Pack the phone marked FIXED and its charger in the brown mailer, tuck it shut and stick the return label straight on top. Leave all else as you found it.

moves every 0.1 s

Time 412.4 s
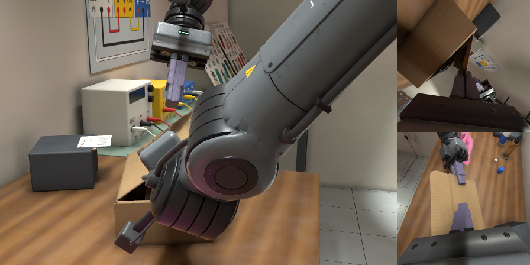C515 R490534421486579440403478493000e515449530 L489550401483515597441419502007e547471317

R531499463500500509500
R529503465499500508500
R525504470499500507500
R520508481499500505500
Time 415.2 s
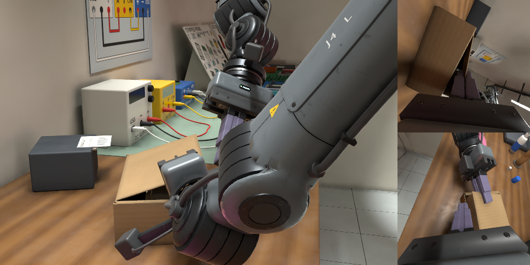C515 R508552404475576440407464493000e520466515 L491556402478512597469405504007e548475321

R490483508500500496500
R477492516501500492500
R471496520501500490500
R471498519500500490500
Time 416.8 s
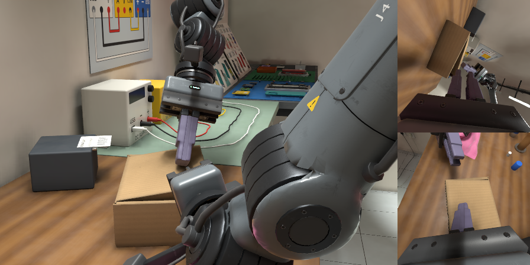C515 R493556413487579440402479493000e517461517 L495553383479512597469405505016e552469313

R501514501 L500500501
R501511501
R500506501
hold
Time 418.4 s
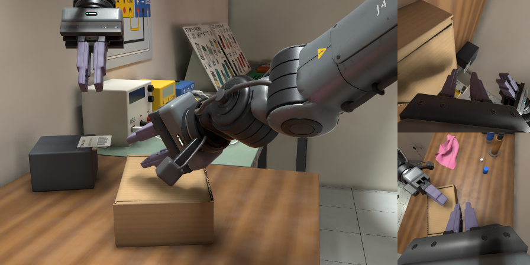C515 R456527422504581442400500493012e504439510 L477549415433541561451413505032e561478320

R495497502 L488498528492484496504
R500501500 L489498528492483496500
L489498529493483496500
L489498529493483495500
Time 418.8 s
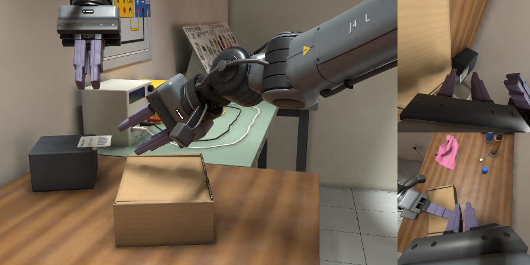C515 R456527422504581442400500493012e504438509 L471548427423552537445417501036e562488336

L490498529492484495500
L491498529492484496500
L491498529492483496503
L492497529492483496500
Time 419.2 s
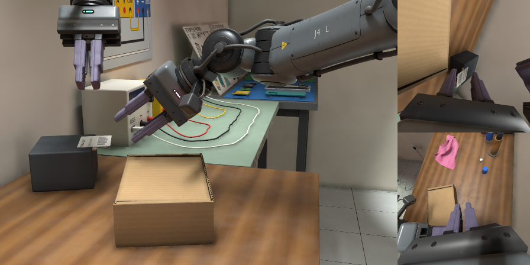C515 R456527422504581442400500493012e504438509 L467548440421560511439421496036e559496362

L492497528492484496504
L492497526493485497500
L493497521494487497500
L497498512496493498500
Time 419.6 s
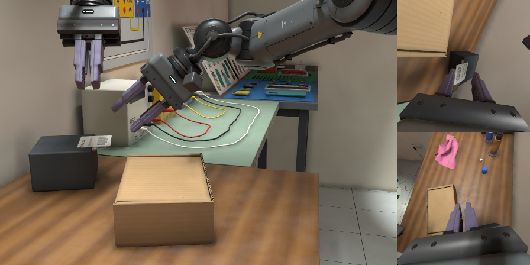C515 R456527422504581442400500493012e504438509 L465547450424564491436423491040e553493390

L499499503
L500500498
hold
hold
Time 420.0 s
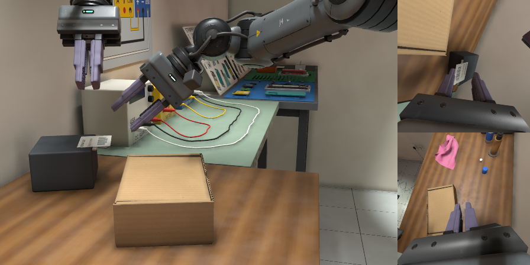C515 R456527422504581442400500493012e504438509 L464546451424564489436423491040e552492393

hold
hold
Le495500497
Le490499494
Le488498493
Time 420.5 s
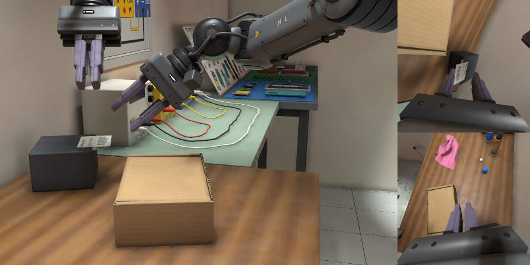C515 R456527422504581442400500493012e504438509 L465546451424564489436423491040e550492392

L496505500e489497497
L487518501500499500500e491496506
L481526502e491495511
L479524501e487493508
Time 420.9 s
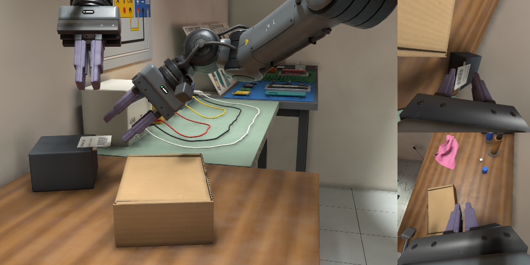C515 R456527422504581442400500493012e504438509 L459553451424564488437423491040e546490394

L482518498e489494505
Le495497502
L499502500
hold
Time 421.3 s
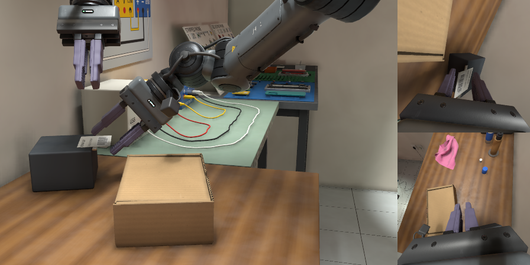C515 R456527422504581442400500493012e504438509 L455558451424564488437423490040e543488395

L500500500500500500460
hold
hold
hold
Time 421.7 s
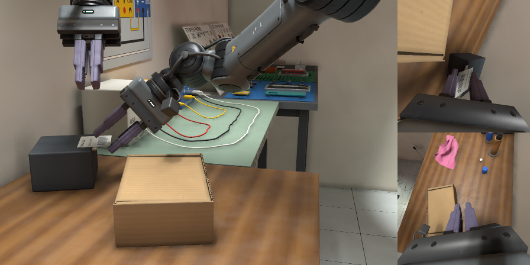C515 R456527422504581442400500493012e504438509 L455558451424564488436423490023e543488395

hold
hold
hold
hold
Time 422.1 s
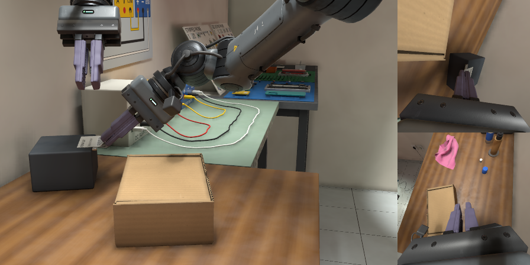C515 R456527422504581442400500493012e504438509 L456557451424564488437423490000e543489395

hold
hold
hold
L496502500e494499496
Le490498493
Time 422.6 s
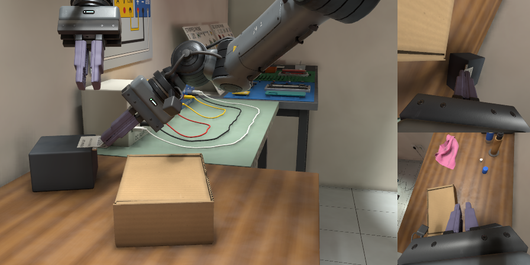C515 R456527422504581442400500493012e504438509 L456557451424564488437423490000e542489394

L496502500499500500500
L497500500494500499500e491494506
L499498501489501498500
L499496501487501498500e490489517
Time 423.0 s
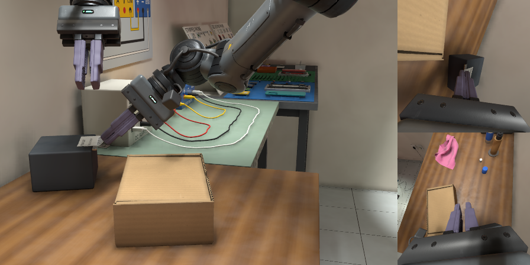C515 R456527422504581442400500493012e504438510 L456557451425564481435424499000e538487396

L499494501487500498500e489488516
L499491501490500498500e489490510
L499487501494500500500e490494502
L501483501e490497493
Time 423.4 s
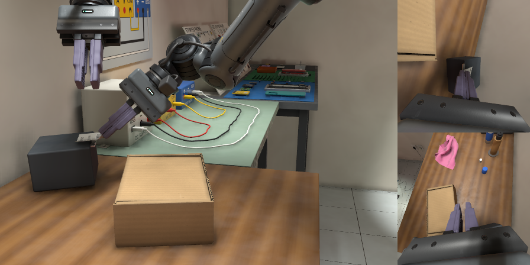C515 R456527422504581442400500493012e504438510 L455554451427563473433426509000e534482401

L504481501501500501500
L503483499503500501500
R500500500 L504485500504499501500
L503491500
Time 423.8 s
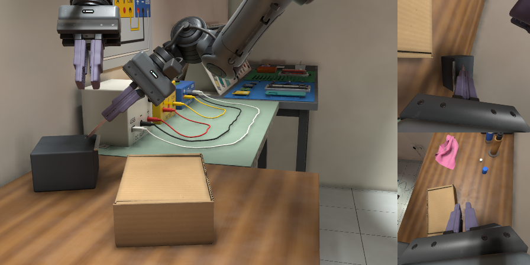C515 R456527422504581442400500493012e504438510 L457546452427563475434425506000e530482395

hold
hold
hold
L510500488502501500500
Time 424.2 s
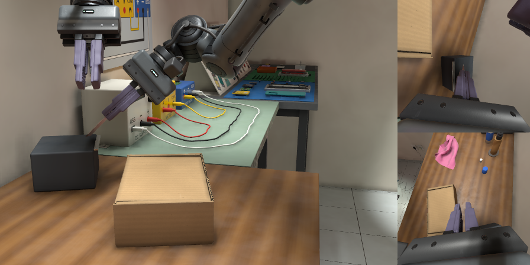C515 R456527422504581442400500493012e504438510 L457546451426563476434425506000e530482395

L521501474504502499500
L528503463505502498500
R502502500 L530502462505502498500
R512512505 L531501461506502498500
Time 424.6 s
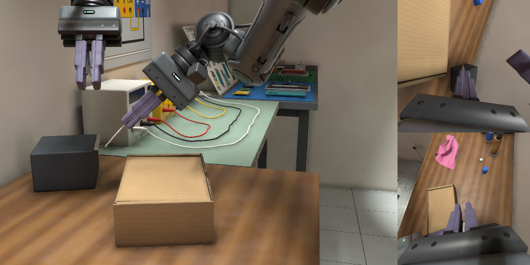C515 R457528422504581442400500493012e504438510 L470546436427567483432427502000e530485375

R524523510 L531501460506502498500
R533531512 L532502459505502498500
R535534514 L532502460505501498500
R536535515 L530504461506501498500
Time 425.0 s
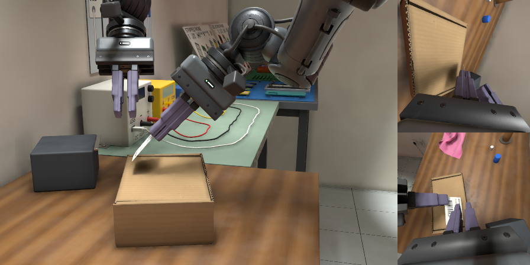C515 R471542428504581442400500493012e509446518 L484546418429570492430429497000e533485353

R536534515 L527508465505502498500
R533531512 L518520477503501499500e516495470
R527525508500501500500 L507530491
R515516494 L501528498
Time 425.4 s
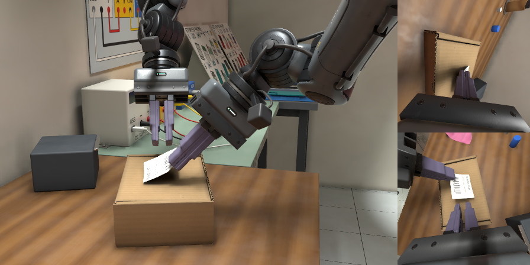C515 R485554432504581442400500494012e515453525 L490556410430571495429430495000e541483339

R506509477 L501519500
R501507471 L500509498
R501508477
R501511489
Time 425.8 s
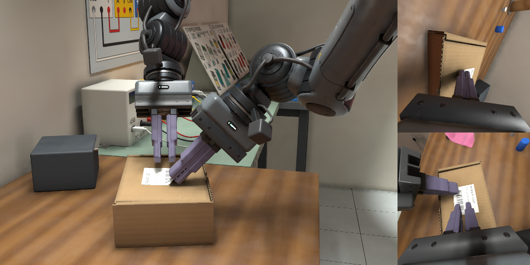C515 R486558421504581442400500493012e514457516 L490560410430571495429430495000e543485340

R501512497
R500507500
R500503500
hold
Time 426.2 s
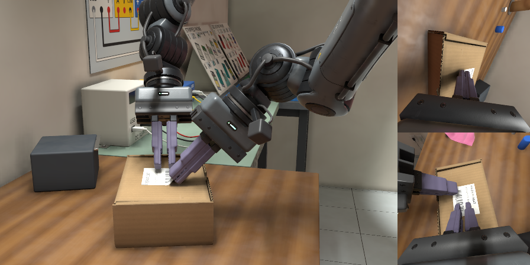C515 R486560421504581442400500494012e515459514 L490560410430571495429430495000e543485340

hold
L500498501
L500496501501501499514
hold
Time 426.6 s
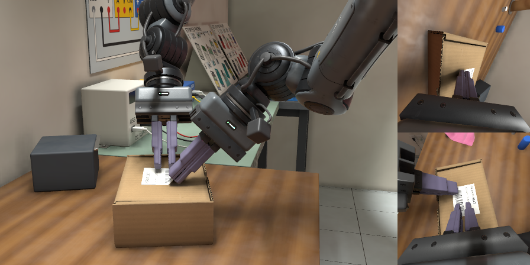C515 R485560421503581442400500494012e515459514 L490560410431572495428431496000e543484339

hold
hold
L501498501500500501500
hold
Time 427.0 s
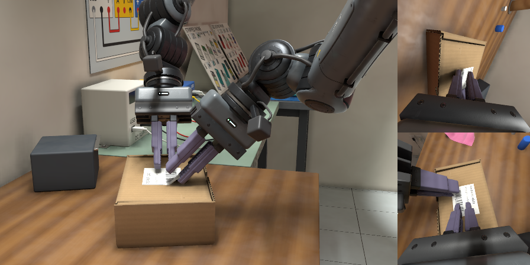C515 R485560421503581442400500494012e515459514 L490559410431572495428430495014e543484339

L501499499
L505498499
L511498500
L516498501
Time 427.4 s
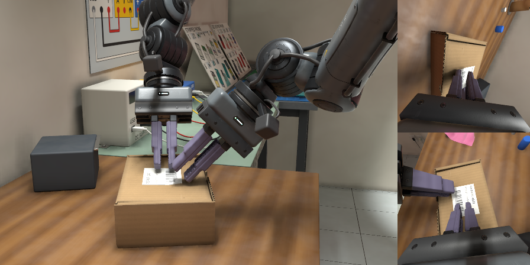C515 R485560421503581442400500494012e515459514 L494558410430572496428430496014e543485340

L517495500500500500513
L515483495
R501502501 L513471489500500500540e511501491
R501498501 L514468483500500500540e542506483
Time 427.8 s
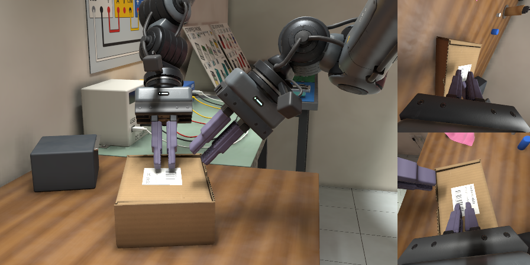C515 R485560421503581442400500494012e515459514 L500549407431572496428431495018e545485338

R501493500 L518469478500500500540e564507480
R501492491 L519471474499499500540e563502481
R501497477 L516472475499499501540e553497484
R500503477 L510479482e535495489
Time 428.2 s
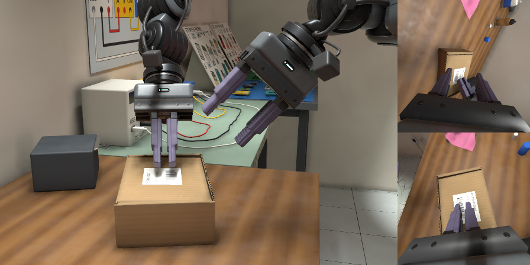C515 R486558415504581442400500493012e514459512 L508536397431572496428431495060e571486330

R501509489 L504491491e515498495
R500509500
hold
R500499502
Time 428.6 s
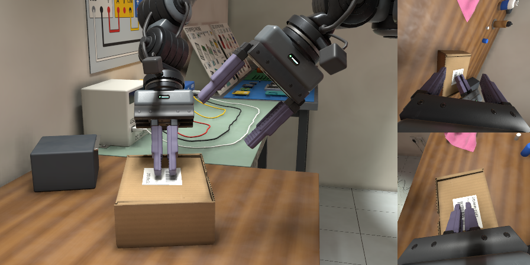C515 R486560414504581441400500493012e514460508 L508535396431572495428430495080e574485329

R500493502
R500492493
R500496480
R502503479
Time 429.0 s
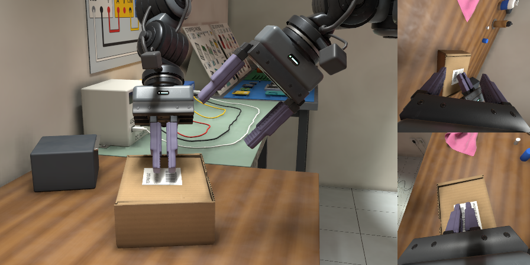C515 R486558408504581442400500493012e513459506 L508535396431572495428430495080e574485329

R501509490
R500509500
R500504501
hold
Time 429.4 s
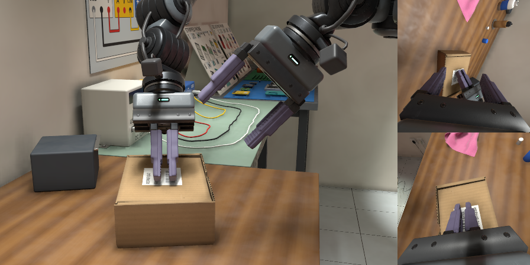C515 R486560407504581441400500493012e514461503 L508535396431572495428430495080e575485329

hold
R503487507500500500514
R507472514500500500540
R511463523500500500540
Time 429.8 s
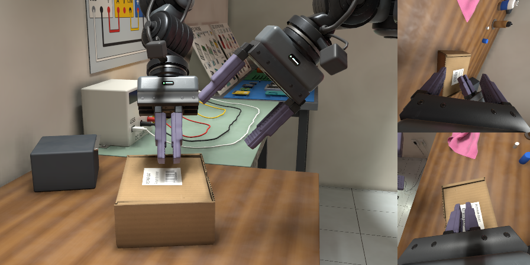C515 R488554410503581441400499494012e513458509 L508535396431572495428430495080e574485329

R517464529500500499540
R517467529500500499540 L501500500
R514473524500500500540
R508484513500499500540
